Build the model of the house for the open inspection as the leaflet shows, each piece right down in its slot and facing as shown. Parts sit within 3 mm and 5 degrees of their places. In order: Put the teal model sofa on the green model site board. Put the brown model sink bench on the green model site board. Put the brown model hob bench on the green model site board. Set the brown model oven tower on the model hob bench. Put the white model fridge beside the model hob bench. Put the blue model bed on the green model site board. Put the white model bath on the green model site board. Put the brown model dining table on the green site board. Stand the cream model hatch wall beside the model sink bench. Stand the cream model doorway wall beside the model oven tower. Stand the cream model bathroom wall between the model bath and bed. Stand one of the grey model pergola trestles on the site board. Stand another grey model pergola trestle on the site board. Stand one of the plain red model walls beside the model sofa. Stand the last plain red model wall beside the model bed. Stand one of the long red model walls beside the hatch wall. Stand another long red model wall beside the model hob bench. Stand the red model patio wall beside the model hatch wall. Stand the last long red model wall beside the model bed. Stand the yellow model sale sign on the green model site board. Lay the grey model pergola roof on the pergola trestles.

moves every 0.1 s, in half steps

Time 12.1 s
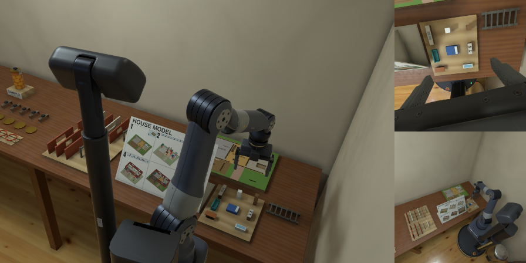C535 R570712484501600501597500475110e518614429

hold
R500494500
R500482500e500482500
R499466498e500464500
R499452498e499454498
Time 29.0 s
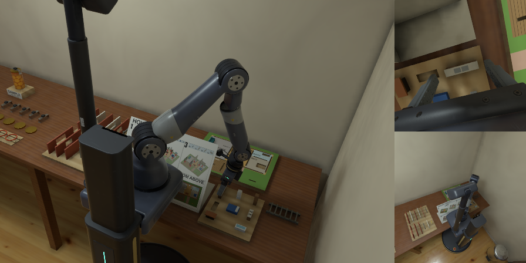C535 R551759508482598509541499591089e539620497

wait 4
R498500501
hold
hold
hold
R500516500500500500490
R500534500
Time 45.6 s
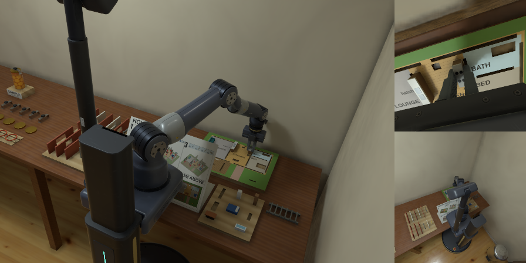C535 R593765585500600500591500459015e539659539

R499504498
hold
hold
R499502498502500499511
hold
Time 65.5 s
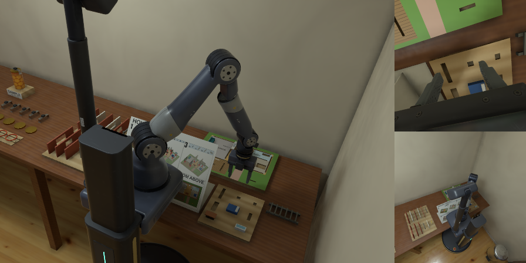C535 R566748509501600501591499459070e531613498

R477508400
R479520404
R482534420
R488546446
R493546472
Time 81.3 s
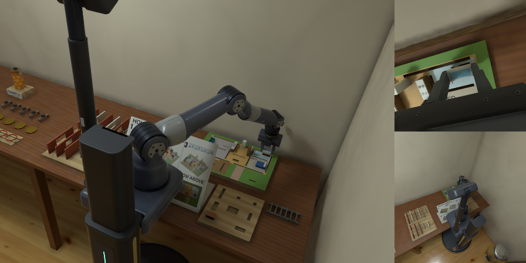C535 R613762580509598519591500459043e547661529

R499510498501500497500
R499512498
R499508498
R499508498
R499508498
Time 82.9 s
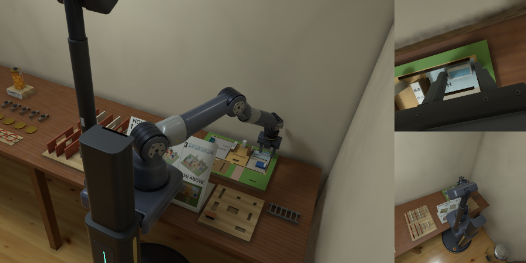C535 R613764580510598520591499459054e547662529

R469454444495522503500
R458468416493532503490
R453484405492536506500
R453496401490536507500
R453500401491536509500
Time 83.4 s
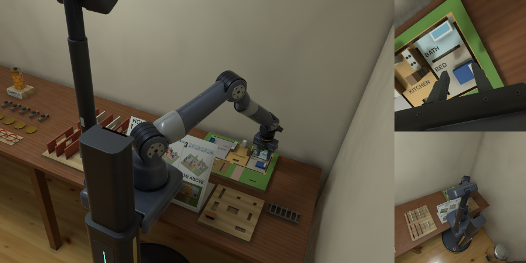C535 R603757559510599511576499435044e544641522

R453500401493536508500
R457498399493538508500
R457498401493536508500
R456500402493536508500
R454500402495536509500
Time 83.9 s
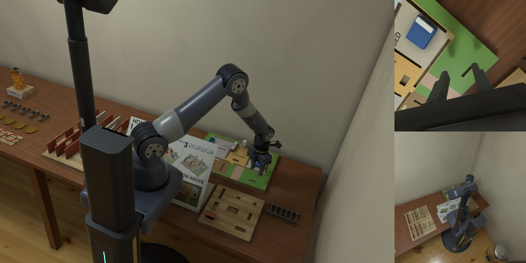C535 R591757533505600502550500413044e542630511

R454498402495536509500
R454498402496538511500
R453498405496536511500
R449500407496536511500
R446498408498536510500
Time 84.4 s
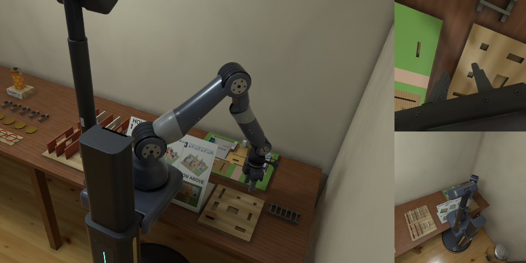C535 R578757507496600500517500402044e542624498

R442498410498536510500
R437498415498536510500
R431500420499538512500
R425498425501538511500
R419500432502536508500
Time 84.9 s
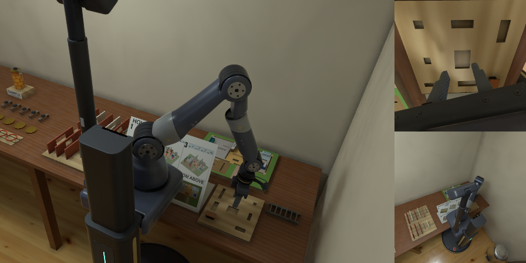C535 R560757484487599503482500402044e540619482

R412500444502536510500
R414500459502530508500
R420504471501522506500
R439508483500512504500
R463514493
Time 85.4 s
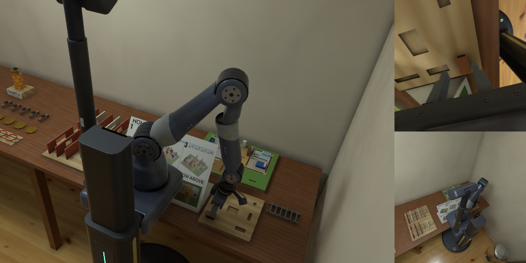C535 R539758474482598509459501409044e537617471

R484514499
hold
hold
hold
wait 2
R500502500
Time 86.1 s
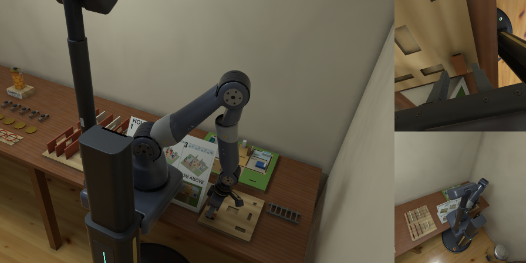C535 R537760474482598508459500409044e539618470

hold
hold
hold
R499516503500500500490
R498530501
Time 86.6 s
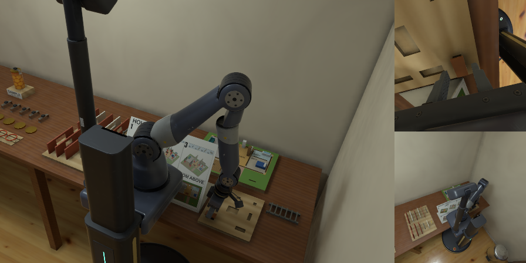C535 R537763474481598508459500409039e540620470

R500534500
R500526500
R500514500
hold
hold
R498500501500500500466
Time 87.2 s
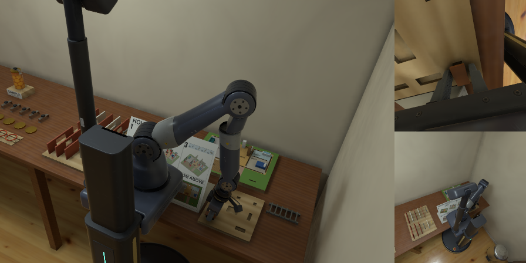C535 R537767474482598508459500409034e544625469

hold
hold
R500498500
R500496500
R500486500
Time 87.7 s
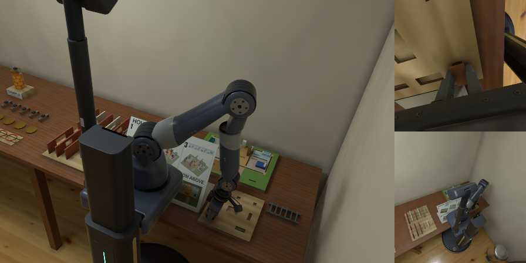C535 R537767474481598508459500409023e544625469

R503472501
R519458507
R540452514
R567466530
R584486547
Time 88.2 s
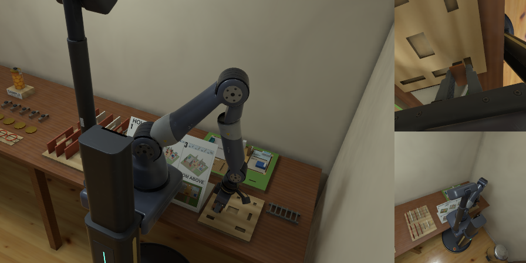C535 R545758477482598508459500409023e538618474

R583498567
R571500579
R559500592
R546500598
R537500602
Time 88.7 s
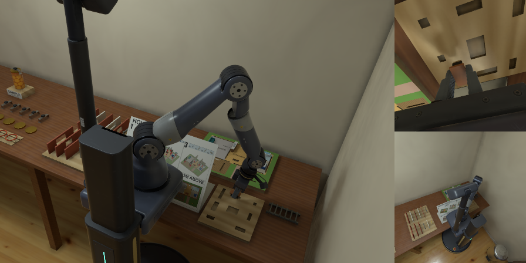C535 R564757499481598508459500409023e542622490

R527500604
R519500606
R516500608
R512500609
R507498607
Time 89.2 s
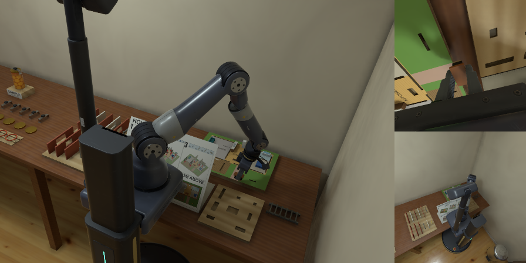C535 R570758528481598508459500409023e541627507

R503498609
R503498609
R501500606
R501500601
R503502585
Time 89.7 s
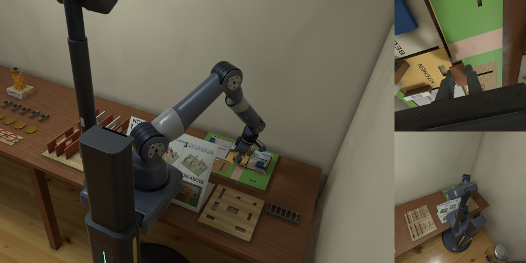C535 R571758557481598508459500409023e538634523

R502504565
R501512535
R501518511
R500512500
R499504498
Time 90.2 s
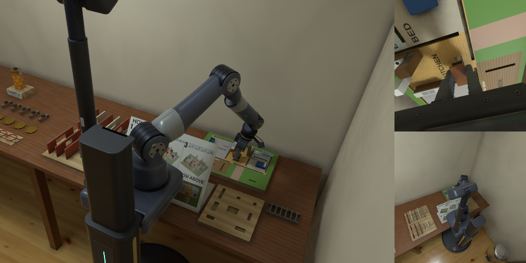C535 R572761567481598509459500409023e538639529

hold
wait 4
R498496496
hold
hold
hold
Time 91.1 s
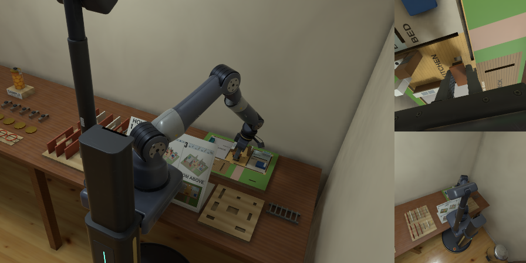C535 R572761566481598509459501409023e538639528

R497506499
R497512499499502498500
R497514499
R497510499
R499508498
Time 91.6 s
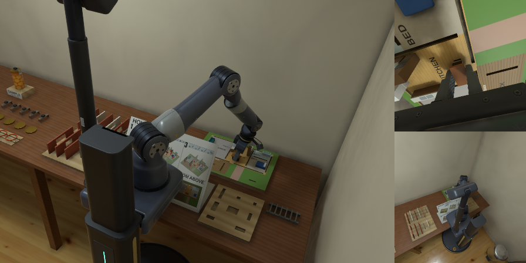C535 R571764566482598509458500409023e539641529

R499508498
R499510498
R499510498
R499506498
hold
hold
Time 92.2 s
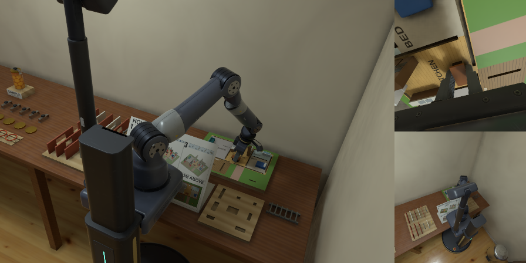C535 R572766566482598509458501409023e539642530

R499500498500500500511
hold
hold
hold
R498486501
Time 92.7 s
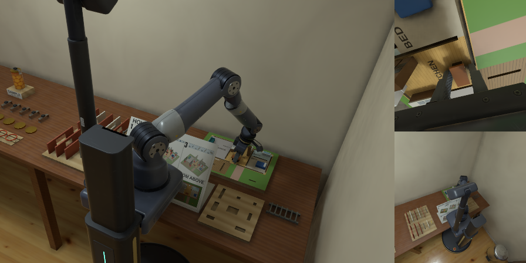C535 R572766566482598509458500409034e539643530

R498464501
R486440502500496500500
R464424504499490498500
R437426512499482498492
R414446519499476498500
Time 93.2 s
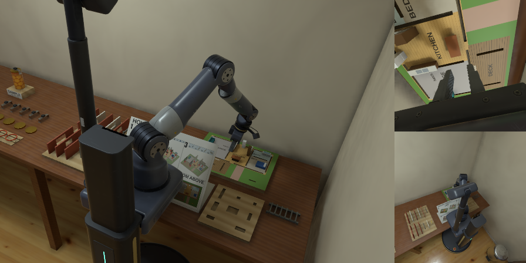C535 R562749569482598507467501406026e531630528

R399468521498472496500
R396486523498470496500
R394494524499470498500
R394498524501470497500
R391500523500470496500
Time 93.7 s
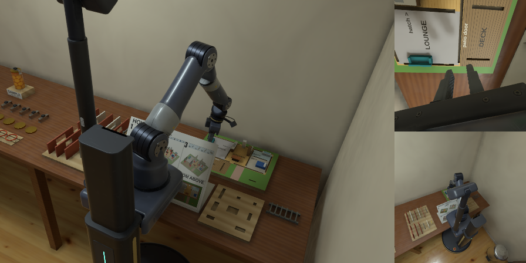C535 R533747576485599501495501400026e515620535

R392500525500470496500
R394498524501470497500
R394498524501470497500
R394500524501470497500
R394500524501470497500
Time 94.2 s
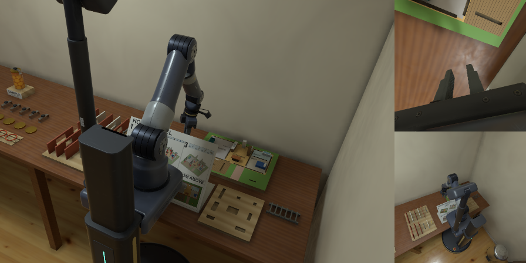C535 R504747583489599498523500403026e497617541

R396498523501470497500
R397498525501470497500
R397498525502470499500
R395498525502470499500
R395498525503470496500
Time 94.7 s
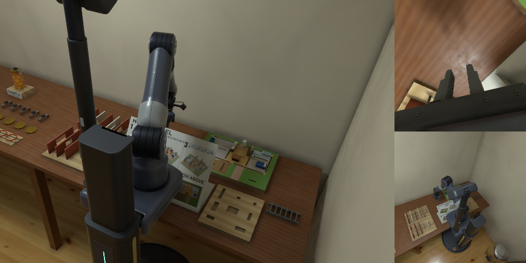C535 R475747591493600496550500413026e478617546

R395500525503470496500
R396500523504470498500
R397498525504470498500
R395498525504470498500
R393498526504470498500
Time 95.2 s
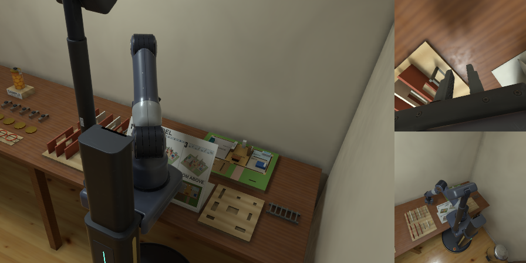C535 R446747598498600497572500431026e460621548

R395498525504470498500
R397498525502470499500
R397498525503470501500
R396498527504470500500
R406500525504476498500
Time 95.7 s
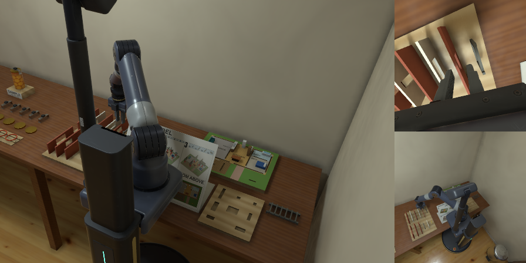C535 R418747606500600500589500454026e444629550

R416502520504484498500
R440508513503492501500
R468512506501496502500
R488512503
hold
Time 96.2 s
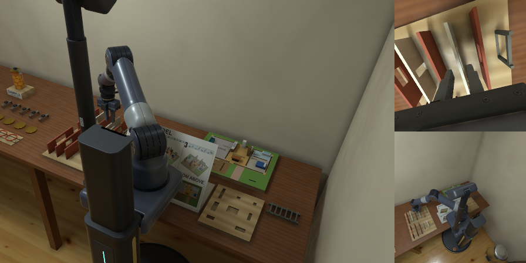C535 R406749609500600500591500459026e436636551

R501500497
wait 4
R504498498
hold
hold
hold
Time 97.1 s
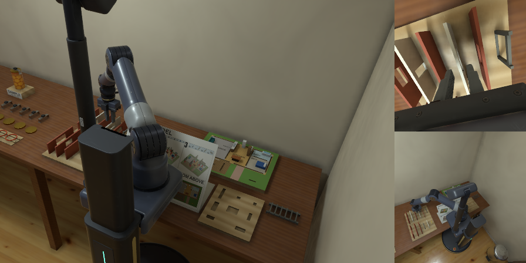C535 R407749609500600501591500459026e436636551

R501514502
R502528504500500500490
R503540505
R503540505
R503534501
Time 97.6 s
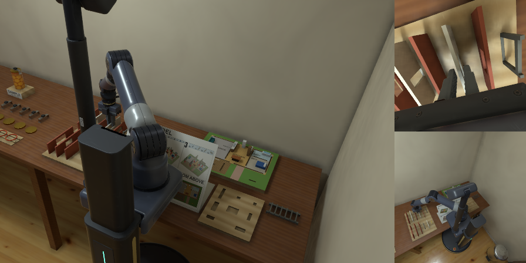C535 R407757611500600500591500459016e435642554

R502522499
hold
hold
R501498497501500502484
hold
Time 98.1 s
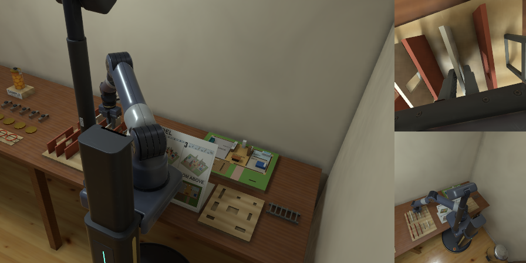C535 R407760611500600501591501459014e435644555

hold
hold
R502496499
R502484499
R501468497
